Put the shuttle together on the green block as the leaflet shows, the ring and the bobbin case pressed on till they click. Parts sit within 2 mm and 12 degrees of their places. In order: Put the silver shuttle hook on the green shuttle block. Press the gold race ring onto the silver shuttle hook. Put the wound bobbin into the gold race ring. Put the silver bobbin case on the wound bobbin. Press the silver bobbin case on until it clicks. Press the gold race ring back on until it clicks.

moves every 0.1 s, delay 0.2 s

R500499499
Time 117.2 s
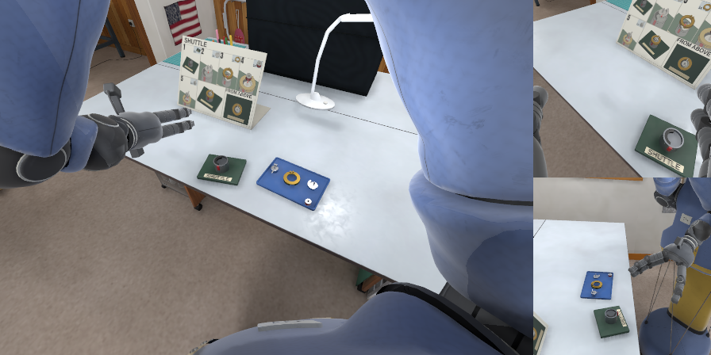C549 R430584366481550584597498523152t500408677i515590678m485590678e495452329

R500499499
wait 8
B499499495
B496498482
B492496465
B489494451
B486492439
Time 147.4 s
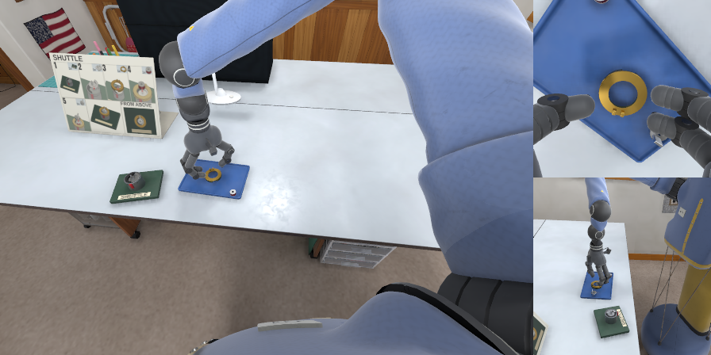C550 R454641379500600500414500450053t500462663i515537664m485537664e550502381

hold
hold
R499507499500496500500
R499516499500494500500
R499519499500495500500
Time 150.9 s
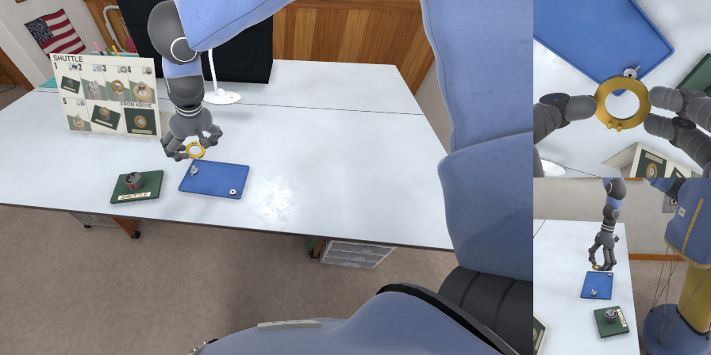C549 R440616377472591530415491448047t500464661i515534661m485533660e555489376

R432499488491503499500e442510498
R433499488483503489500e431512494
R440502490482502484500e428519493
R450507491483502483500
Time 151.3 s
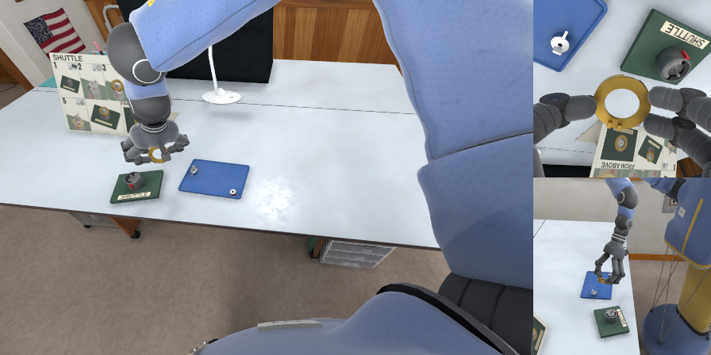C550 R413616372468590528414484452047t500464661i515534661m485533660e530493375

R460515493485502484500
R474529495489502486500
R486537497492502489500
R494532498496501494500e473524496
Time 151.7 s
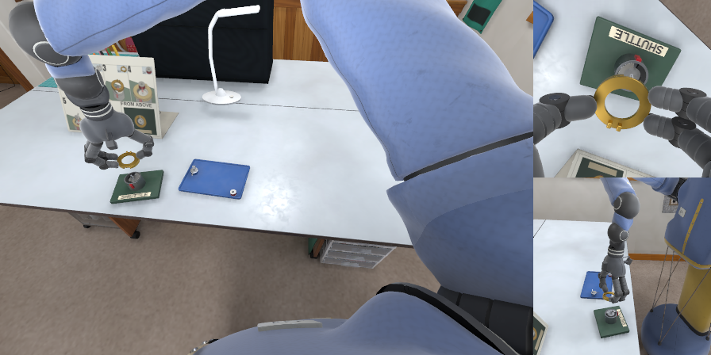C550 R395622369492599505410495457047t500464661i515534661m485533660e503503370

R499520499e488514499
R501508499e495507500
hold
hold
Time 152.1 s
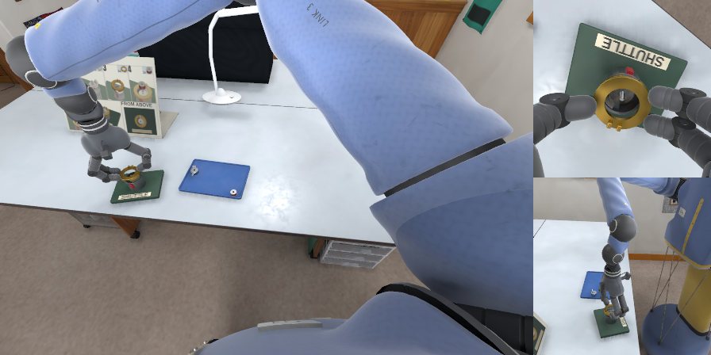C550 R393634368500600500409500459047t500464661i515534661m485533660e495509369

hold
R500499499
R500499499500500500500
R500501498
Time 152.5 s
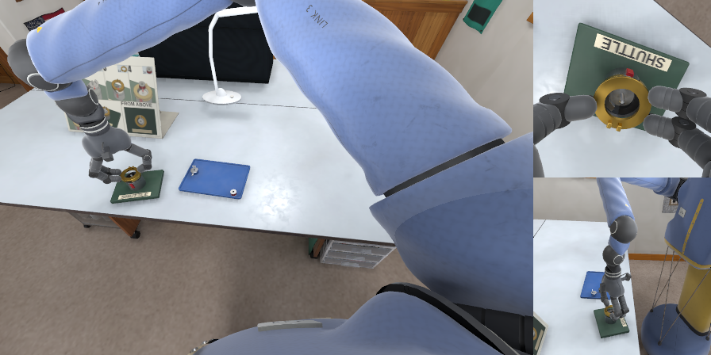C550 R392634368499600500409500459047t500464661i515534661m485533660e496509369

R500504498500500499500
R500505498
R500504499
R500502499
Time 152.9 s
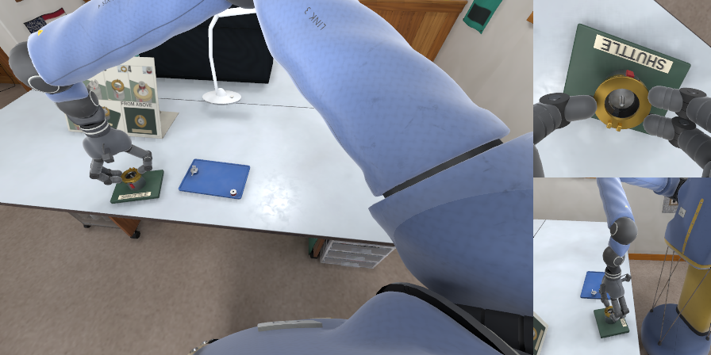C550 R392636368500600500409500459047t500464661i515534661m485533660e495510369

Rt500516494i500486494m500484493
hold
hold
R500499499501500499500
R501497499
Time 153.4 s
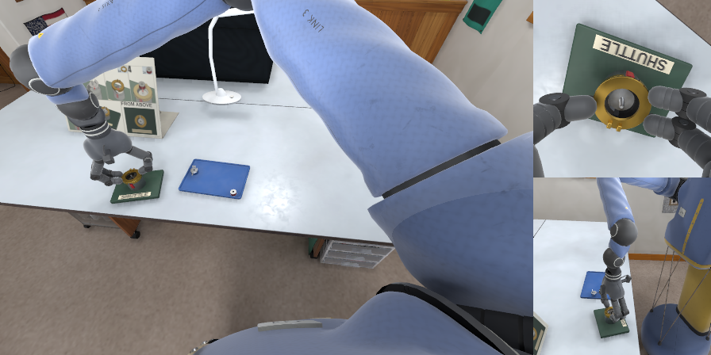C549 R392636368501600500409501459047t500464661i515534660m485533660e494510369

hold
R500499500
R500501499
R500501499
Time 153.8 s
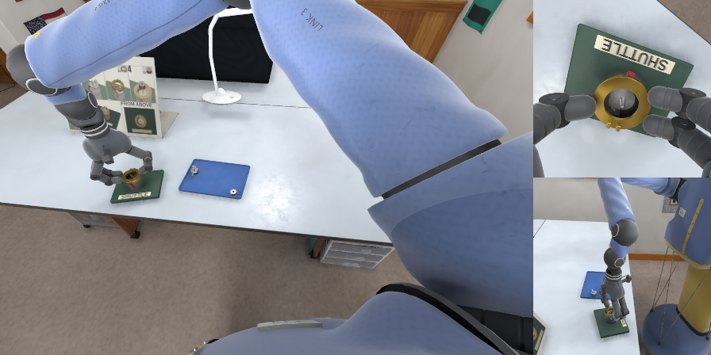C550 R393636368501600501409502459047t500463662i515533660m485532660e494510368

hold
R500500499
hold
hold
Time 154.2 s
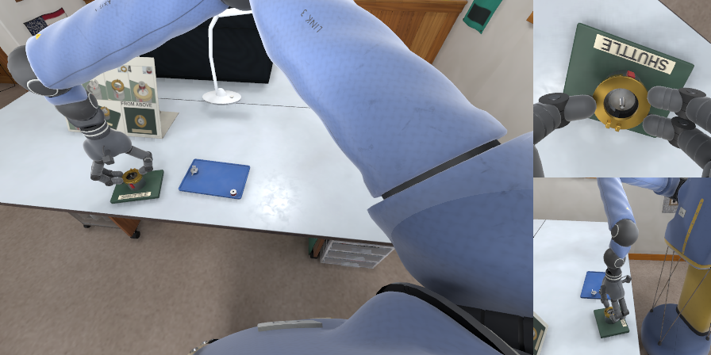C550 R392636368501600501409502459047t500463662i515533660m485532660e493510368

R500498499499500498500
R499497499499500497500
R498499499500500497500
R499501498
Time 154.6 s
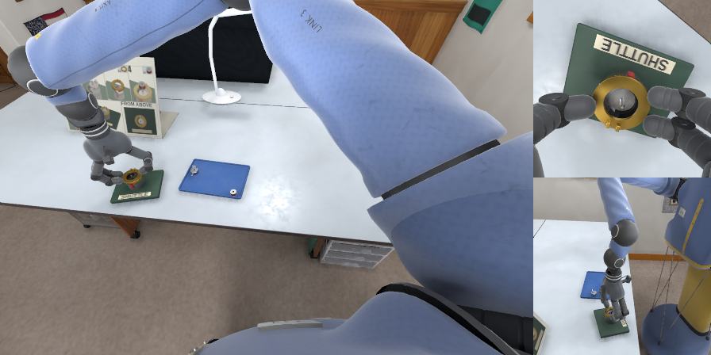C550 R392636368503600500409503459047t500463662i515533660m485532660e492510367

hold
hold
hold
R500501499
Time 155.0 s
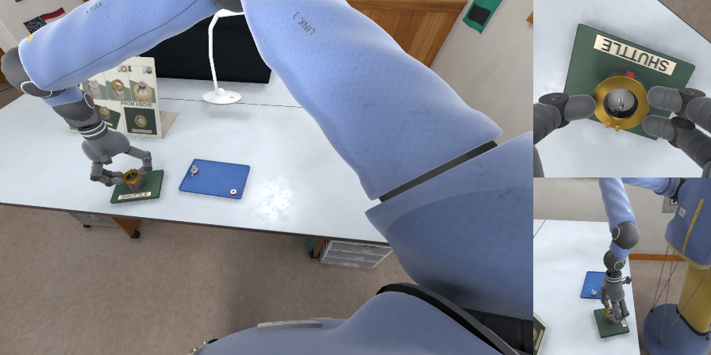C550 R392637368505600501409505459047t500463662i515533660m485532660e490511366

R500504499
R500505499
R500506499
R500507499m500486495
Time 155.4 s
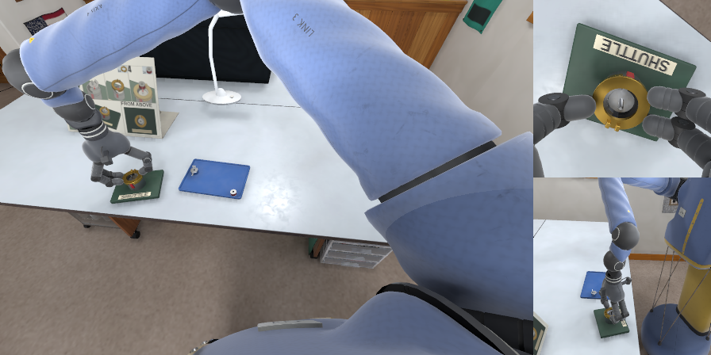C549 R392638368505600501409505459047t500463662i515533660m485532659e490511367

R501508499
hold
Rt500518492i500488496m500487496
hold
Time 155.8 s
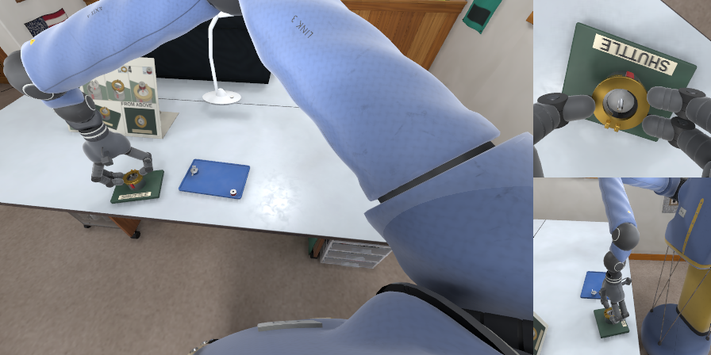C549 R392638368505600501409505459048t500462661i515533659m485532659e490512367

hold
R501503499
R501500498
R501498498
R501497498
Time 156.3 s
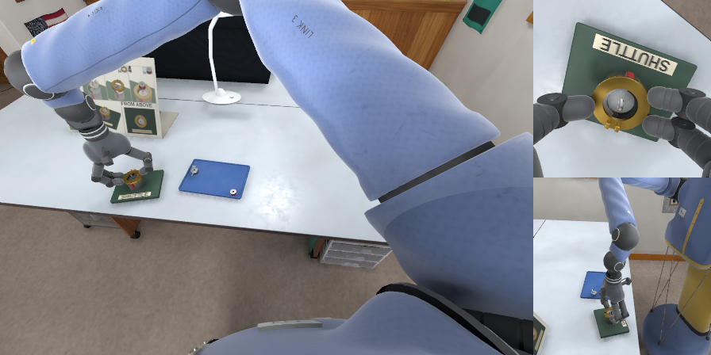C549 R392638368505600501409504459048t500462661i515533659m485532659e490512367

R501496498
hold
hold
R500497498t500509497i500493498m500493498
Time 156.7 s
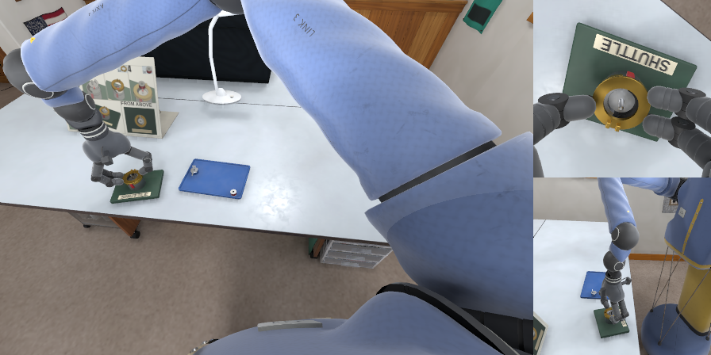C550 R392638368505600501409504459047t500463661i515533660m485532660e491511367

R500498498t500499500i500499500m500499500
Rt500498502i500502500m500502500
R500495498t500497504i500503502m500503501
R501485499e500491497
R503473499500500501500i500503503m500503502e508482498
R509457499503500504500t500502497m500503503
R518450497506500508500t500506495i500496498m500496499e542465507
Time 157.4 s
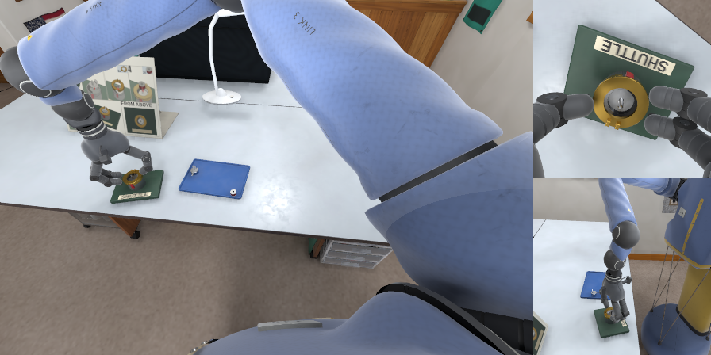C550 R393634367505600501409505459053t500460665i515536662m485534661e492507366

R532461497509500512500t500515494i500488497m500488498e559464512
R542482495511500515500t500512496i500488497e568477517
R548493494513499516500i500491499m500490499e574488520
R554498492515499518500i500494499e574495518
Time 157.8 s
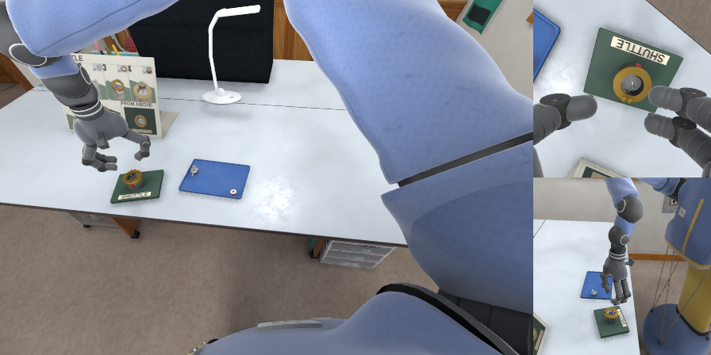C549 R402617367491599511409497459037t500470660i515530661m485529661e514493370

R558499491517500519500t500506500i500495500m500495500e573498515
R562500490517500518500t500503500i500495500m500496500e568502511
R565501490516500514500t500503500e559502507
R564500492506501502500t500499500i500499500m500499500e551496501
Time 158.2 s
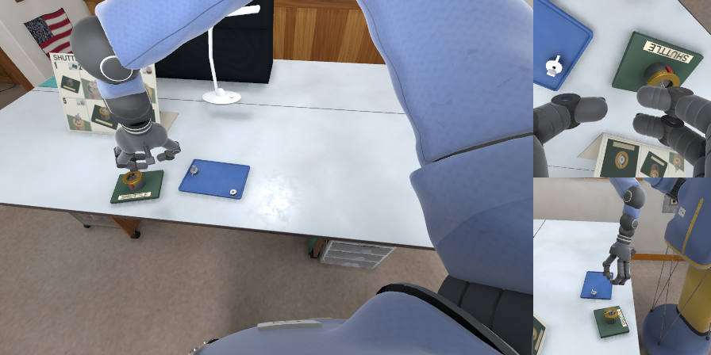C550 R424616364466588533412482456022t500477659i515522660m485521660e544490376

R564499493496501491500t500502499i500498499m500497499e548489495
R561498495487501483500t500502500i500499500m500499500e547486491
R559501496482501479500t500502499i500498499m500498499e542490492
R551516497479501478500t500501500i500500501m500501500e527505500
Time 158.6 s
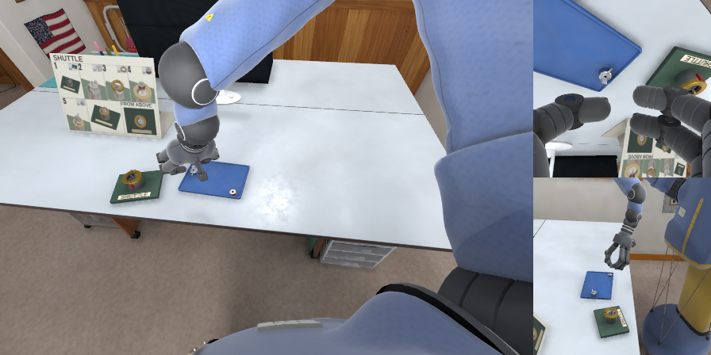C550 R451616361465586537412484455018t500478658i515519660m485518660e565486374

R539533498478501480500e509520509
R522543500481500484500e492529515
R510544501485500488500e483532516
R502536500491500493500e483528513
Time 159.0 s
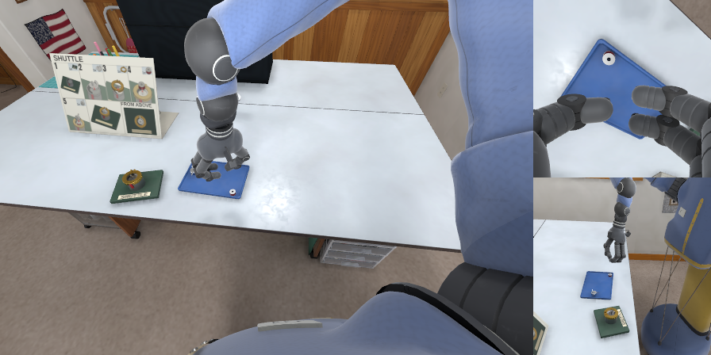C549 R472626360491599511409496459016t500480658i515518660m485518660e570492377

R500526499
R500513498499500499500
R500503499500500499500
R499499499
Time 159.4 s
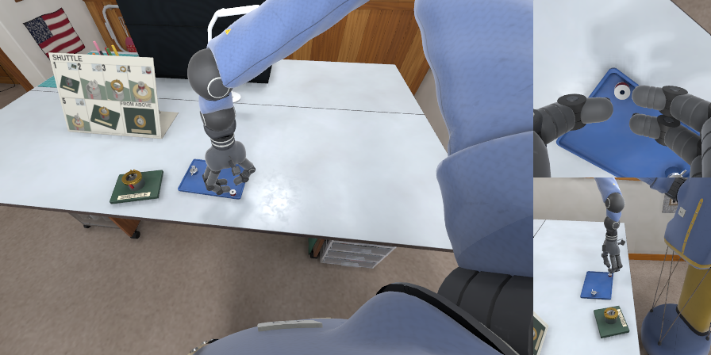C550 R474641360499600500409499459016t500480658i515519660m485518660e566501380

R499499499
R499501499
R499507500
R498515501
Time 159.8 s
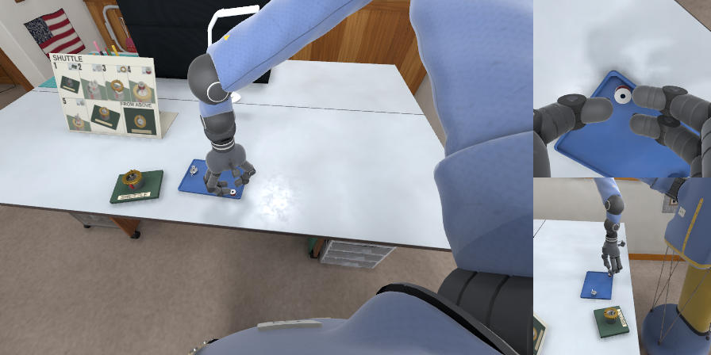C550 R474641360500600500409500459016t500480658i515519660m485518660e565501381

R498517500
R499514500
R499508499
hold
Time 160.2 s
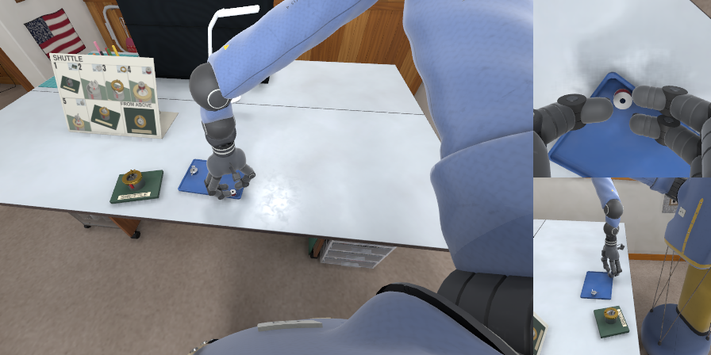C550 R474647360500600500409500458016t500480658i515519660m485518660e564506382

hold
Ri500501500
Rt500504501i500496500m500496501
Rt500505501i500495500
Ri500495500m500495500
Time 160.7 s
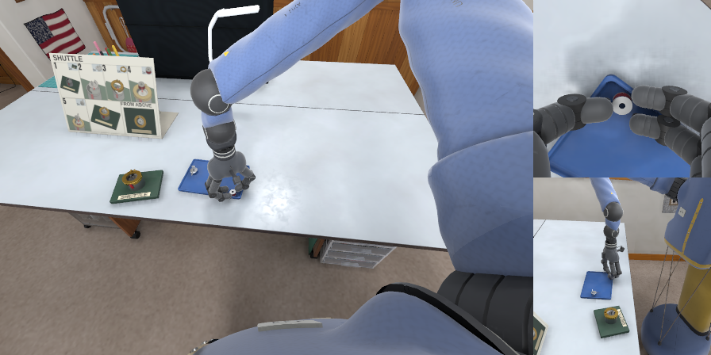C550 R473649360500600500409500459015t500481658i515518660m485518660e563507383

Rt500499500i500499500m500494500
R500499499t500500499i500499499m500498499
Rt500502498i500498499m500498498
Rt500504498
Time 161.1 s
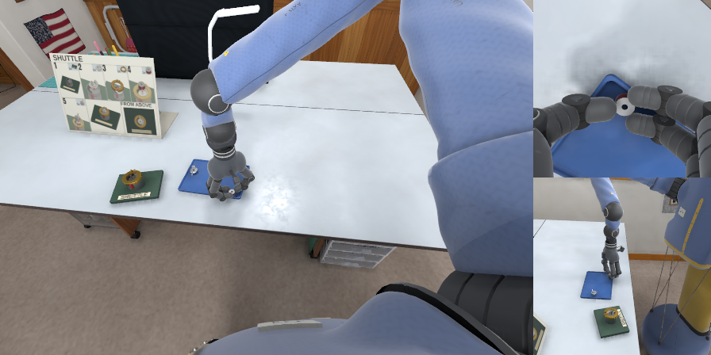C550 R474648360500600500409500459009t500482659i515514660m485513661e563507383

hold
Ri500497499
Rm500498499
hold
